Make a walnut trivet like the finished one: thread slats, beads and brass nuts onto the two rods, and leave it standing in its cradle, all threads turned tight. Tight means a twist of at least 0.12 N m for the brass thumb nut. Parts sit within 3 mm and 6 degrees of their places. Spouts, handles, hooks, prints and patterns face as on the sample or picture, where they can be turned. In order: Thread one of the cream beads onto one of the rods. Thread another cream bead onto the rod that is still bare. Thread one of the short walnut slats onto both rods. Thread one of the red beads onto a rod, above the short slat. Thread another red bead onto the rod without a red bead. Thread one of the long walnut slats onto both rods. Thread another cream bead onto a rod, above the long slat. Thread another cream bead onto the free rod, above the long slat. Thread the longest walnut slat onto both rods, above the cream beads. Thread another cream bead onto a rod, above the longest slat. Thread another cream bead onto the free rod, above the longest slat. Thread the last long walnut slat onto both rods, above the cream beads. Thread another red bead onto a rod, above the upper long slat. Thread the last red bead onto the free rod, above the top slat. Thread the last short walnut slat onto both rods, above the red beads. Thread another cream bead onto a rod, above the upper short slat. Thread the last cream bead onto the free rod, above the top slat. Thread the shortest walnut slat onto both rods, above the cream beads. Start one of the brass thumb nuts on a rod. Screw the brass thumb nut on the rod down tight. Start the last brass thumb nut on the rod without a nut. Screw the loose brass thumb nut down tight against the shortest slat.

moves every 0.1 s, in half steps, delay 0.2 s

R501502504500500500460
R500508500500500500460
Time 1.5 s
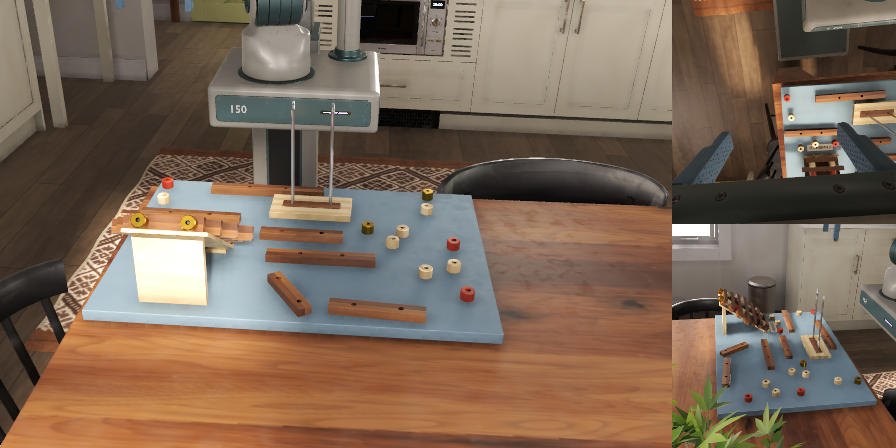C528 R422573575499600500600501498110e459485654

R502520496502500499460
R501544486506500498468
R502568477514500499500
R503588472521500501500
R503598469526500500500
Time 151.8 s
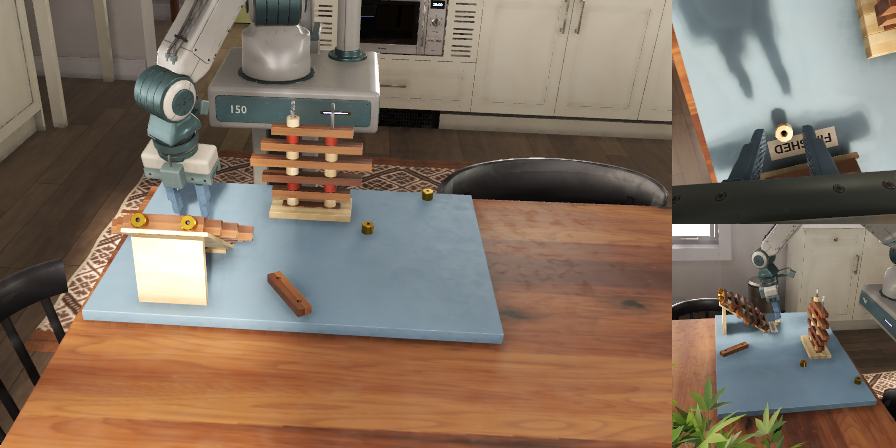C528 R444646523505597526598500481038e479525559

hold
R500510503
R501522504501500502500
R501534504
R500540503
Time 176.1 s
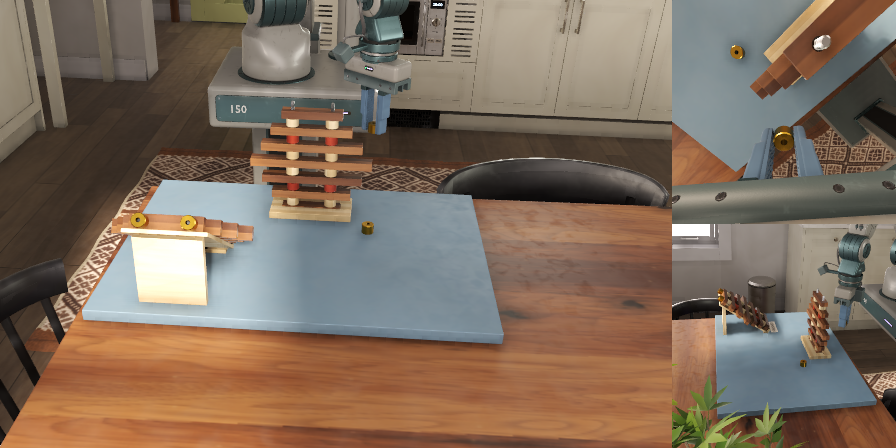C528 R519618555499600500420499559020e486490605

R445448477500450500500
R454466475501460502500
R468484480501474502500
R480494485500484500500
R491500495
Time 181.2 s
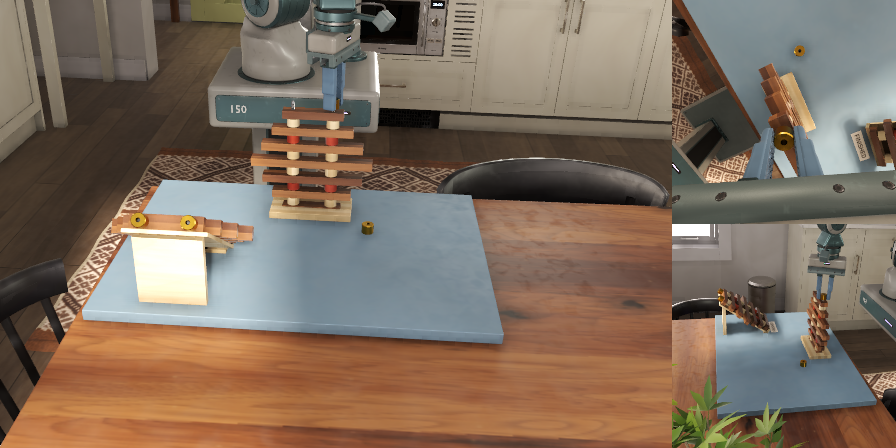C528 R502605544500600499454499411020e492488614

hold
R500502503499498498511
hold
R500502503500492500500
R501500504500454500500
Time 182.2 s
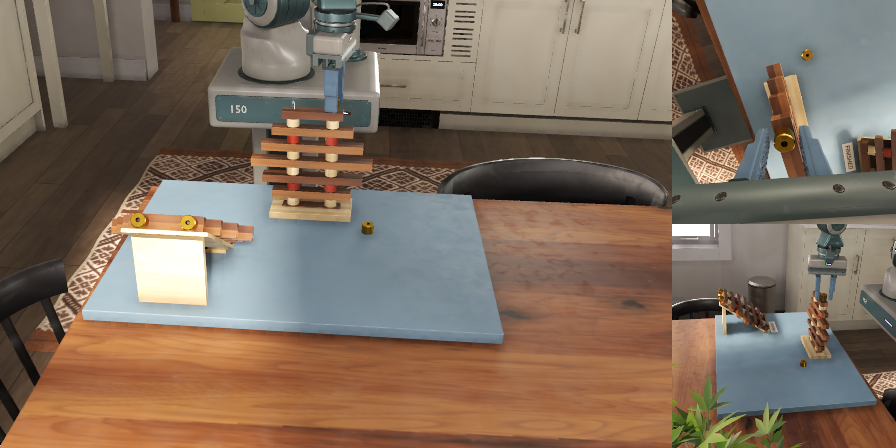C528 R502605544500600500488500401031e490488614

R500500503500384500500
R500500503500384500500
R501500504500384500500
R500500503500386500500
R500502503498386501500
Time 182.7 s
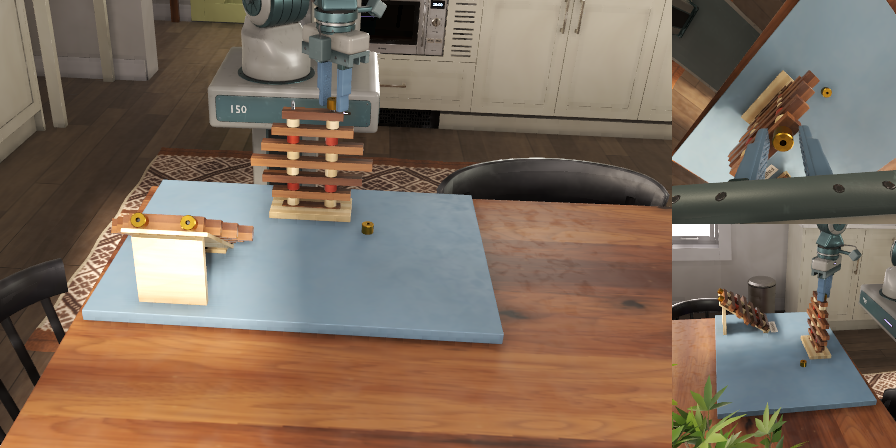C528 R502605544500600499578499438031e486488613

R500502503498386501500
R500500503500384500500
R500500503500384500500
R500502503498384501500
R501502504498384501500
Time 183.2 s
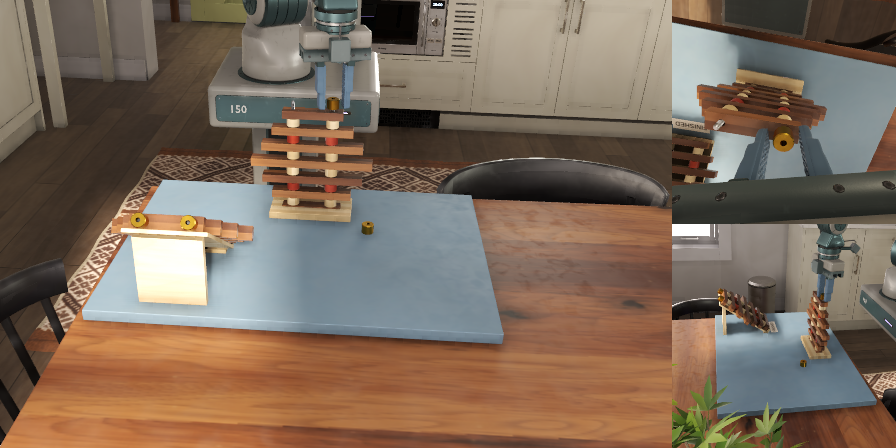C528 R502605544500600499595500532031e483487612

R500500503501386502500
R498500501501386502500e502508477
R500500503498384501500
R503502503498384501500
R500500503500384500500
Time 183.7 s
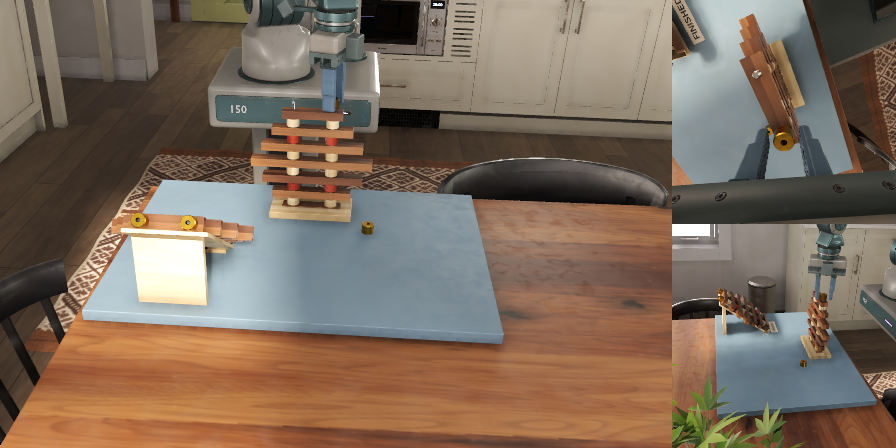C528 R502605544500600500523500597031e480487611

R498502501501384502500
R500502503500386500500
R501502504500386500500
R500500503500384500500
R500500503498392501500
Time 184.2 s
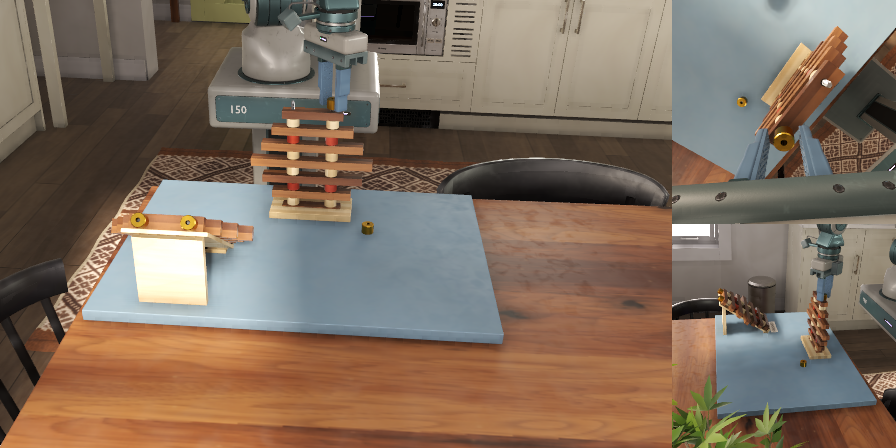C528 R502605544500600500430500571031e478488610

R501500502500430500500
R500502503500470500500
hold
R500502503500500500469
hold
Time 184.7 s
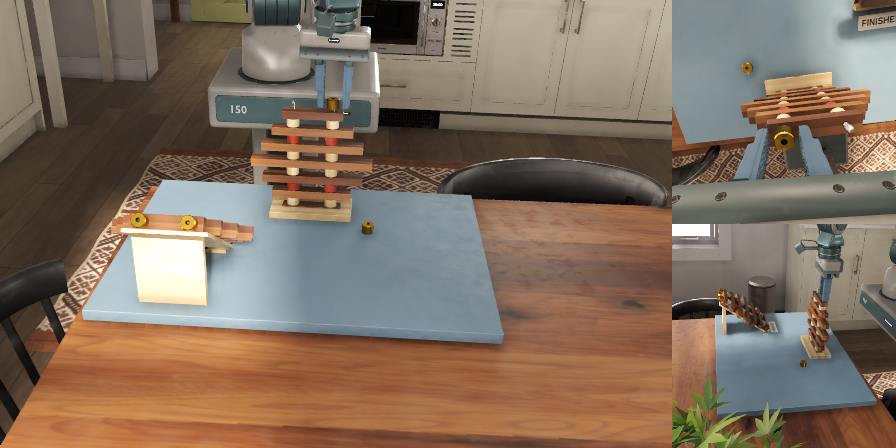C528 R502605544500600500400500507031e476488610

hold
hold
R500500503500508500500
R500500503500546500500
R501502502499586498500
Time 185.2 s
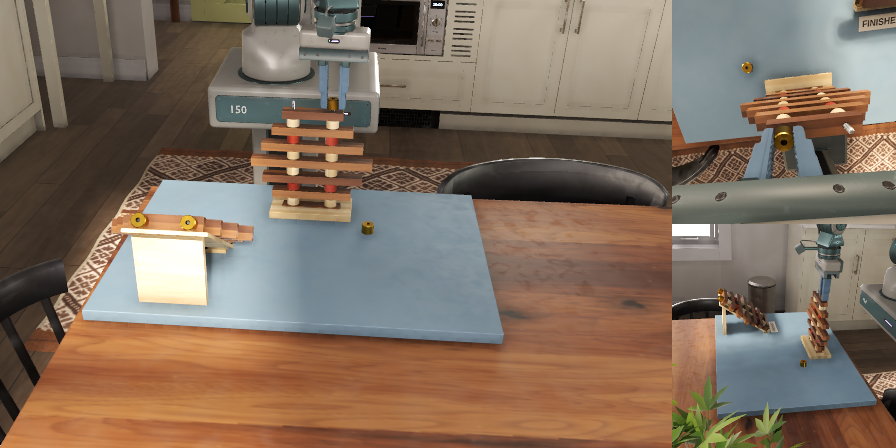C528 R502605544500600500400500507019e476488609

R501502502497610500500
R500502503500614500500
R500502503500616500500
R500502503499616498500
R501502504499616498500
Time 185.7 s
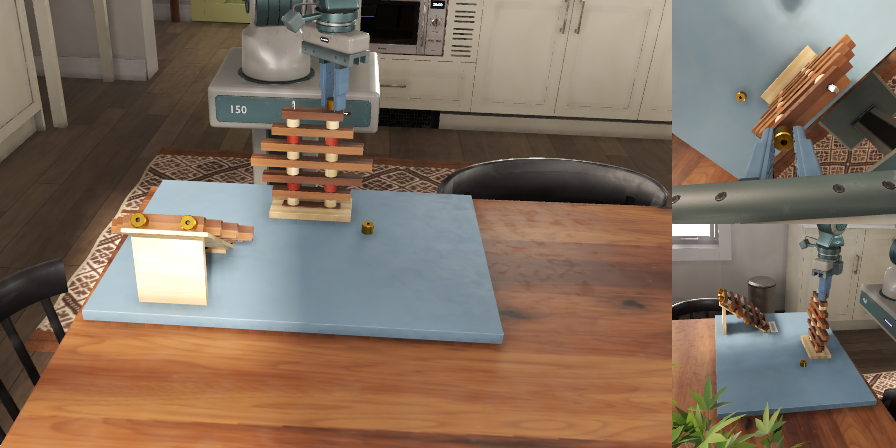C528 R502605544500600500435500576019e478488610

R500502503499614498500
R501502502499614498500e522506482
R501502502499616498500
R501502502499616498500
R500502503499616498500
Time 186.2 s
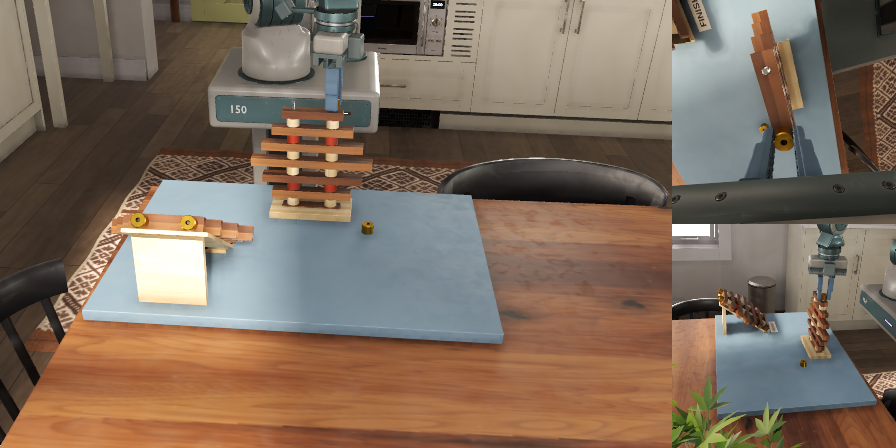C528 R502605544500600499530501595019e481487611

R500502503499616498500
R500502503499616498500
R501502502499614498500
R501502502500614500500
R501502502500616500500
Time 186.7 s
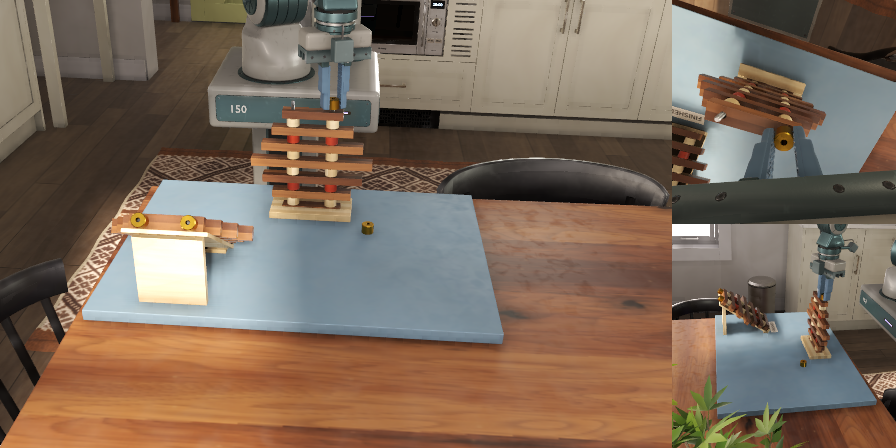C528 R502605544500600499597500525019e483487612

R500502503499616498500
R500502503499616498500
R500502503499616498500e530510486
R501502502500616500500
R503502503500614500500
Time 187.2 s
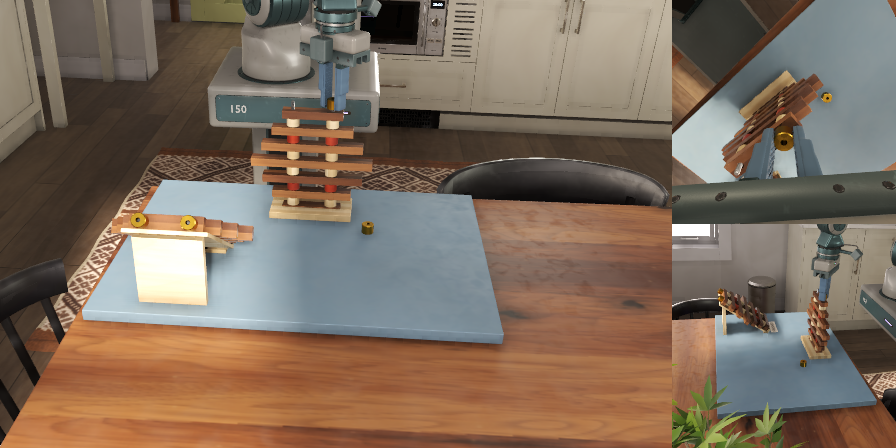C528 R502605544500600499573500432019e486488613

R501502504499614498500
R501502504499616498500
R501502504499616498500
R501502502500608500500
R501500502500570500500
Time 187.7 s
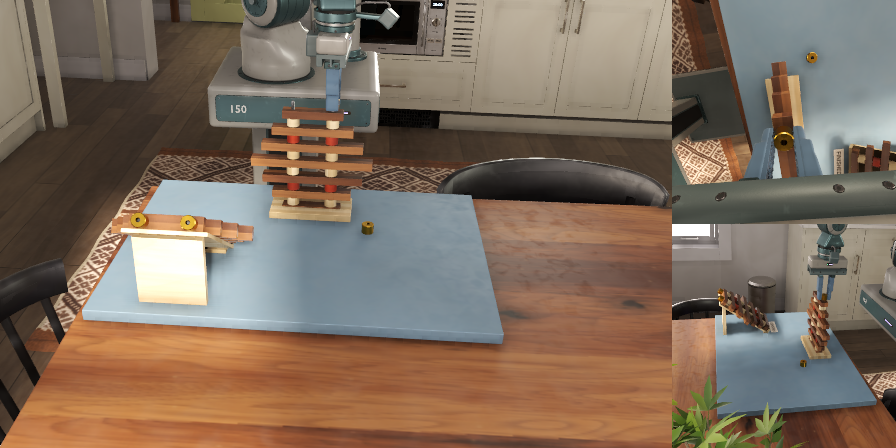C528 R502605544500600499481499402019e490488614

R501500502500530500500
hold
R500500503499500498500
hold
hold
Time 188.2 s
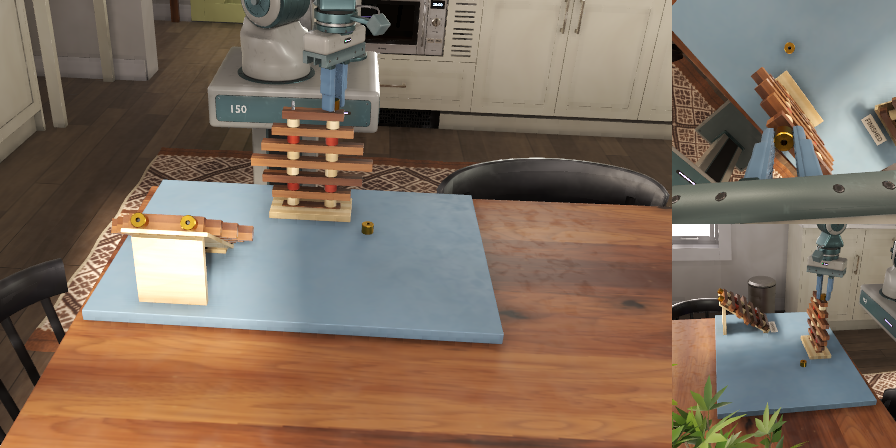C528 R502605544500600500443499418019e493489614

R503500503500500500512
hold
hold
hold
R498500504499492498500
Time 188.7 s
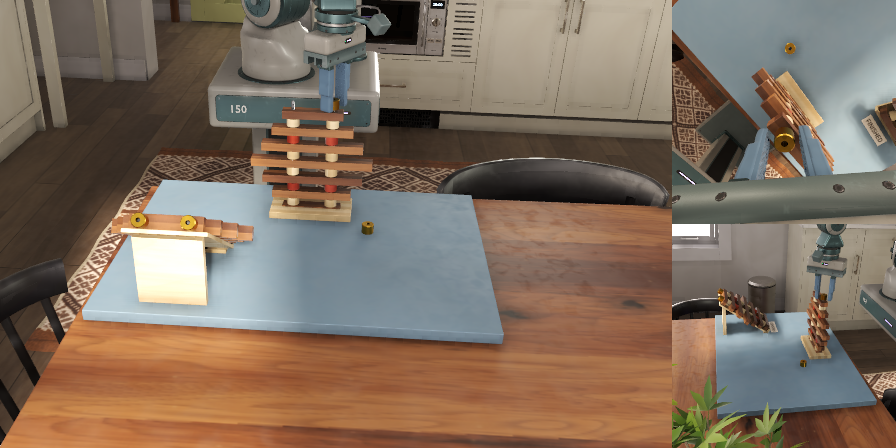C528 R502605544500600500443500418031e493489614

R498502504499456498500
R500500503498414501500
R500500503498390501500
R501500502500386500500
R500500503500386500500
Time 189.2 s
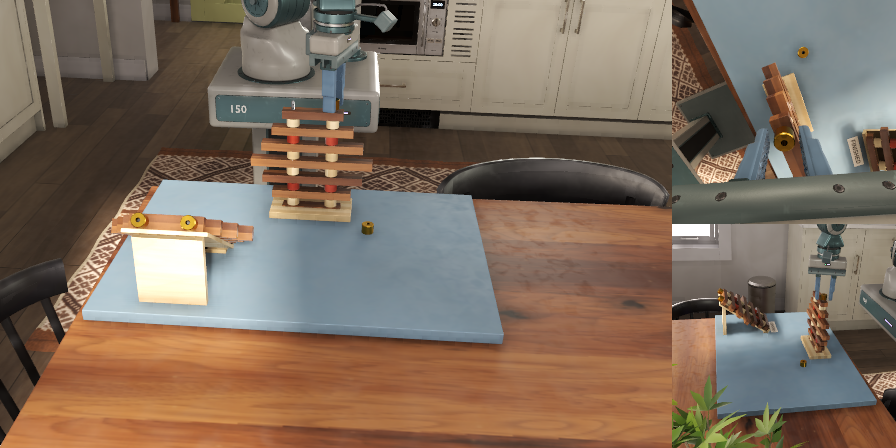C528 R502605544500600499479499402031e491488614

R500500503500384500500
R501500504498384501500
R500500503498384501500
R500500503500384500500
R500502503500386500500
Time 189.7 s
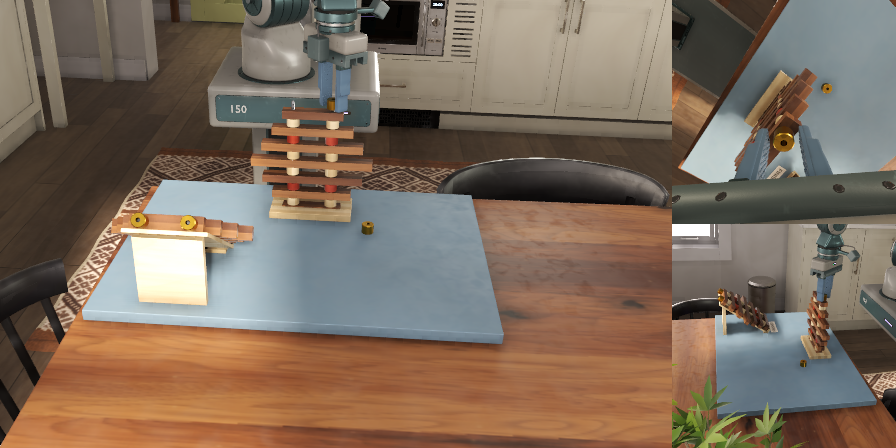C528 R502605544500600499572499430031e487488613

R500502503500386500500
R501502504498384501500
R500500503498384501500
R500500503500386503500
R500500503501386502500
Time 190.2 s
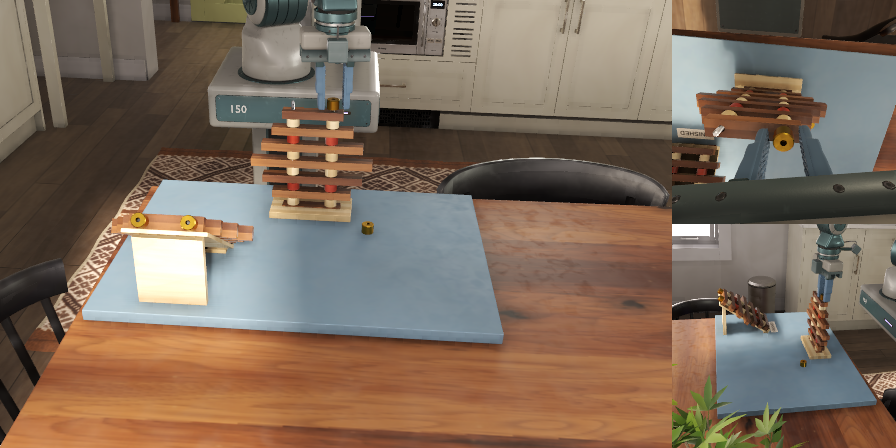C528 R502606544500600499597500523031e483487612

R500502503500384500500
R500502503500384500500
R500500503498384501500e501508479
R501500502498386501500
R500500503500386500500
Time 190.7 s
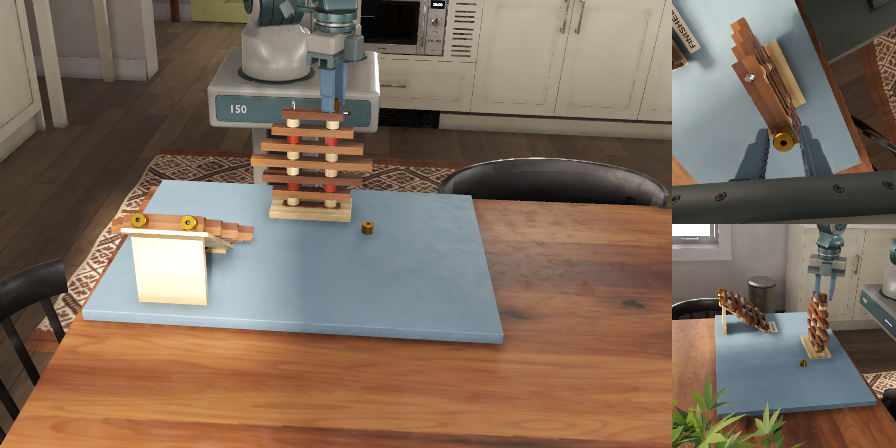C528 R502606544500600499532500595031e481487611

R500502503501384502500
R500502503501384502500
R501502502498384501500
R500500503500386500500
R498500504500386500500
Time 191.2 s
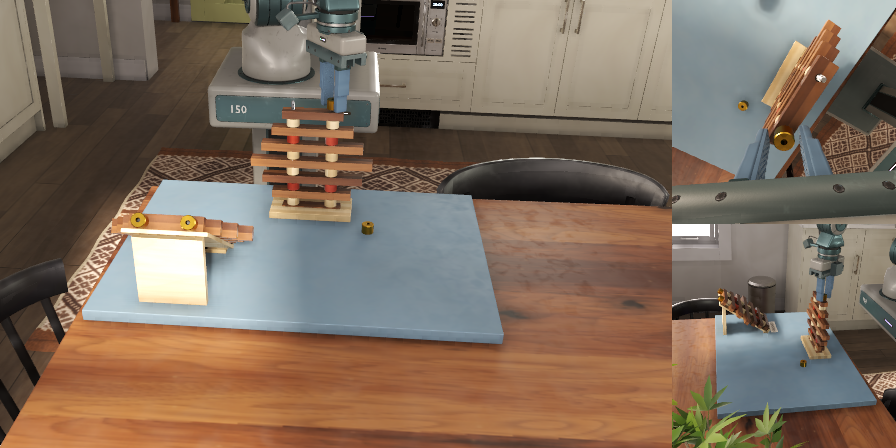C528 R502606544500600500437500578031e479487610

R500500503500392500500
R500502503500428500500
hold
hold
R501500502500500500469
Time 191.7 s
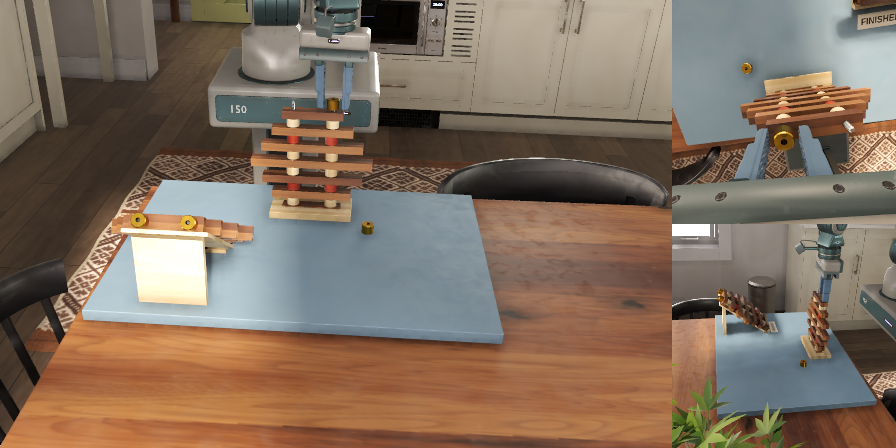C528 R502606544500600500400500508031e476487609

hold
hold
hold
R500502503499508498500
R500502503499546498500
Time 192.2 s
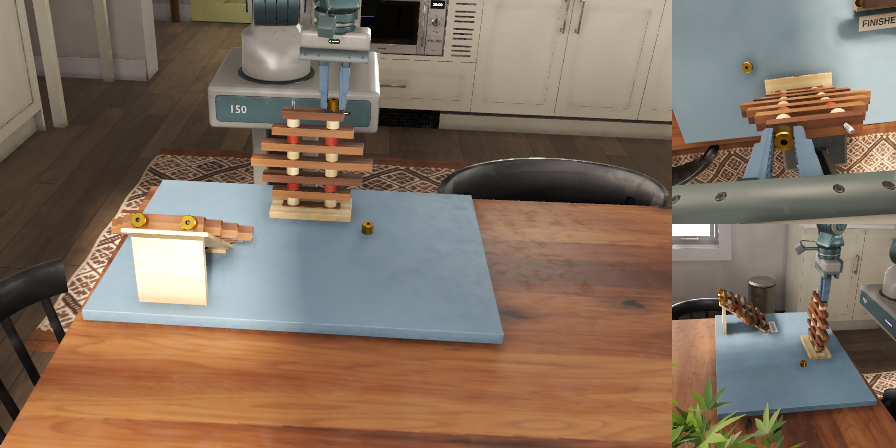C528 R502605544500600500400500507019e476488609

R500502503500586500500
R501502502500610500500
R500502503499614498500
R500502503499616498500
R500502503500616500500
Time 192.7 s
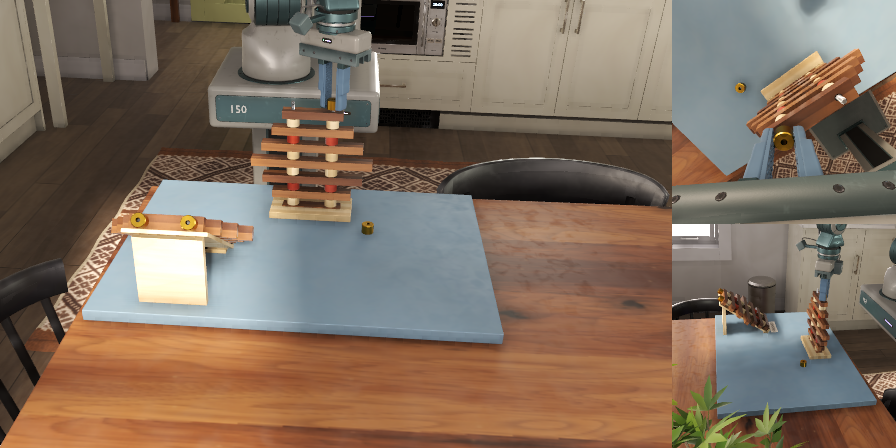C528 R502606544500600500421500562019e477487610

R501502502500616500500e522506482
R500502503500616500500
R500502503500614500500
R500502503499614498500
R500502503500616500500
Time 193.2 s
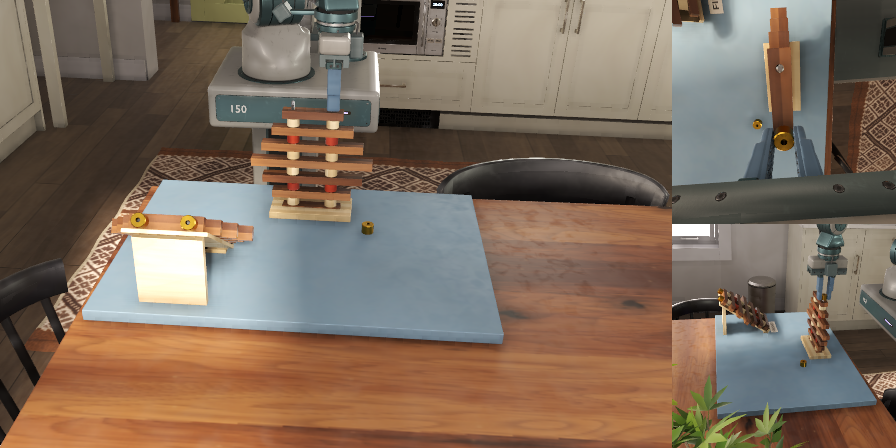C528 R502606544500600500511500599019e480487611

R500502503500616500500
R500502503500616500500
R500502503500616500500
R500502503499616498500
R500502503499614498500
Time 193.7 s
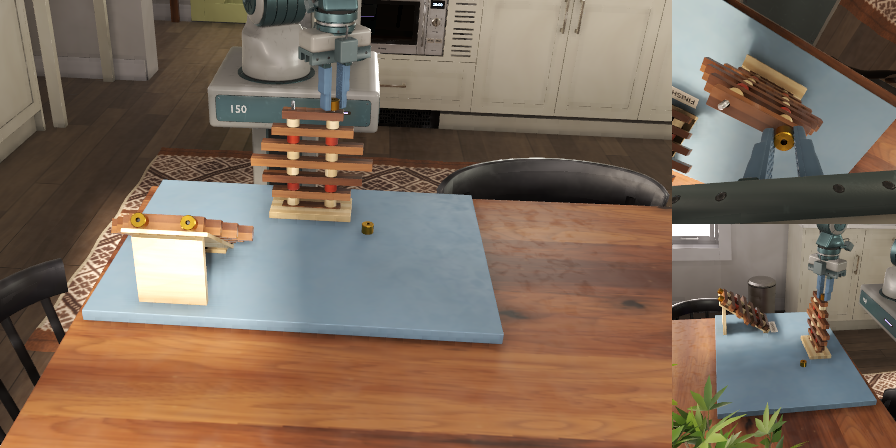C528 R502606544500600499590500544019e483487611

R500502503500614500500
R501502502500616500500e529510484
R501502502500616500500
R501502504499616498500
R501502504499616498500
